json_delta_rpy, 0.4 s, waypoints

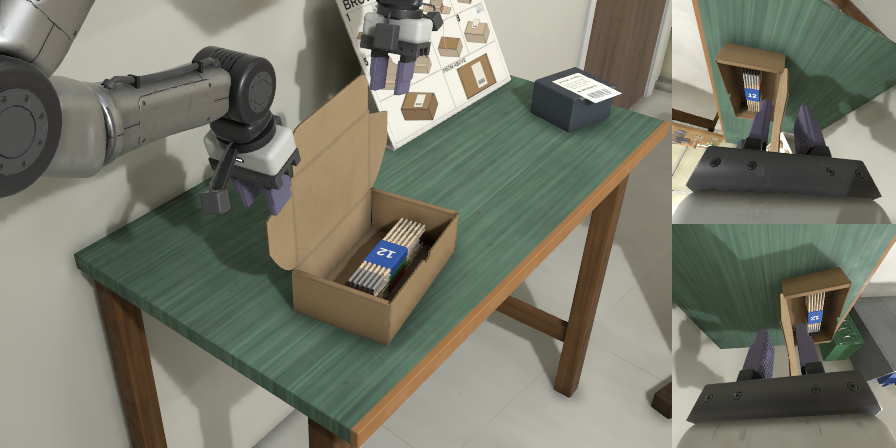R 60 -173 235, -4 27 -96, -100 -6 2, 30. L 39 185 236, 1 -27 -96, 100 5 0, 30. Base. Camera -476 836 770, 44 -69 -58, -85 -53 -1

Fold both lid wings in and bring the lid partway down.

{"right": {"position": {"x": -1.2, "y": 15.3, "z": -55.2}, "rotation": {"roll": 0.1, "pitch": 0.7, "yaw": 0.0}}, "left": {"position": {"x": 2.7, "y": -16.7, "z": -55.0}, "rotation": {"roll": -0.1, "pitch": 1.1, "yaw": 0.5}}, "base": {"forward": 0.0, "left": -0.1, "turn_left": 0.0}}
